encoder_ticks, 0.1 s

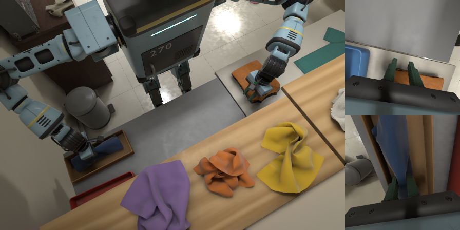R joints 70 99 -102 118 70 -49 -63, 216 -512 72, 1 -1 -100, 100 -1 1, 21. L joints 70 67 -84 120 76 -64 -38, 343 263 107, -1 -26 -97, -100 1 1, 28. Torso joints 498. Base. Camera 610 -234 1045, -35 13 -93, 47 88 -6
2848,3175,885,3395,2839,1486,1332,21,2841,2806,1088,3413,2915,1324,1615,28,498,0,0,2048

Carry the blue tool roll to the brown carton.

2843,3181,882,3400,2834,1493,1333,16,2841,2806,1088,3413,2915,1324,1614,28,498,0,0,2048
